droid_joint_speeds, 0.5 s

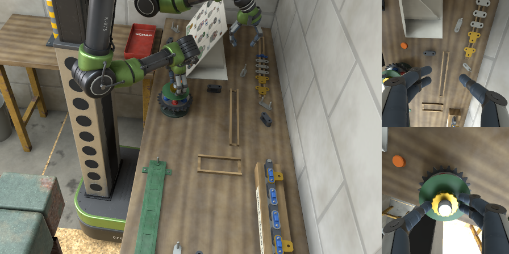R joints -44 -20 113 39 -84 100, 224 10 937, 1 0 -100, 53 -85 1, 51, tips 0 -35 145, 12 33 146, -12 33 146. L joints -12 -6 125 -10 -80 -166, 463 160 1083, 0 0 -100, 100 6 0, 52, tips 0 35 145, 12 -34 146, -12 -34 146. Torso joints 808. Base. Camera 341 -1113 1894, -2 69 -72, 99 12 8

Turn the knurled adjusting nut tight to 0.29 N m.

[-0.06, 0.17, -0.14, -0.09, -0.58, -0.69, 0.60, 0.000, 0.000, 0.000, 0.000, 0.000, 0.000, 0.000, 0.000, 0.000, 0.00, 0.00, 0.00, 0.00, 0.00, 0.00, 0.59, 0.000, 0.000, 0.000, 0.000, 0.000, 0.000, 0.000, 0.000, 0.000, 0.000, 0.000, 0.000, 0.000]
